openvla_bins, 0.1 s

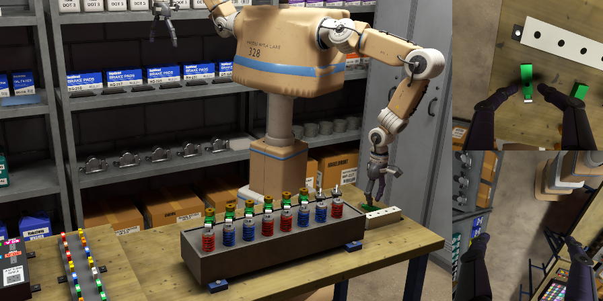R -248 -428 1826, 0 93 36, 71 25 -66, 126, tips 0 -74 146, 0 74 147. L 517 173 1627, 0 94 35, -71 25 -66, 32, tips 0 25 146, 0 -24 146. Base. Camera 1582, 0 -93 -35

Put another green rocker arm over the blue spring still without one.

128 128 128 128 128 128 255 128 128 128 128 128 128 130 131 127 128 128 128 65 128 128 128 128 128 128 128 128 128
